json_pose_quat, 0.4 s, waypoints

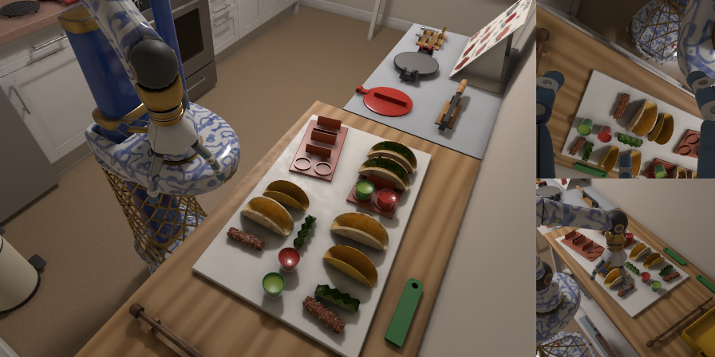R 292 -186 245, 0 0 -100, 0 100 0, 142, tips 0 -82 147, 71 41 147, -71 41 147. Base. Camera 716 -507 785, -36 56 -74, 84 55 1
{"arm": {"position": [0.292, -0.186, 0.245], "rotation": [0.000, 0.000, -1.000, 0.000], "gripper": 0.142, "thumb": [0.000, -0.082, 0.147], "index": [0.071, 0.041, 0.147], "middle": [-0.071, 0.041, 0.147]}, "base": [0.000, 0.000, 0.000]}

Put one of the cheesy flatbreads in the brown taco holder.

{"arm": {"position": [0.316, -0.167, 0.225], "rotation": [0.001, -0.097, -0.995, -0.014], "gripper": 0.122, "thumb": [0.000, -0.068, 0.147], "index": [0.059, 0.034, 0.147], "middle": [-0.059, 0.034, 0.147]}}
